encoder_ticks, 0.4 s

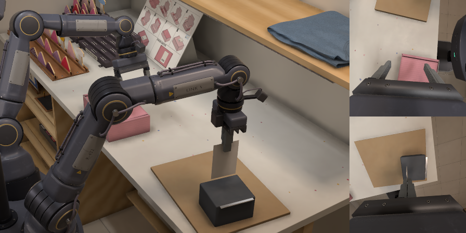R joints -16 27 -33 55 -5 96 -4, 511 -345 213, 0 0 -100, -19 -98 0, 0. L joints -4 26 2 75 4 78 -85, 514 153 147, 0 -42 -91, -100 -1 0, 90. Torso joints 356. Base. Camera -281 -1285 1043, 47 71 -52, 84 -54 2
1871,2358,1669,2679,1993,3144,2002,0,2004,2342,2066,2906,2099,2937,1079,90,356,0,0,2048

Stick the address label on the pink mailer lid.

1804,2338,1653,2725,1994,3122,2168,0,2004,2341,2066,2906,2099,2937,1079,90,356,0,0,2048
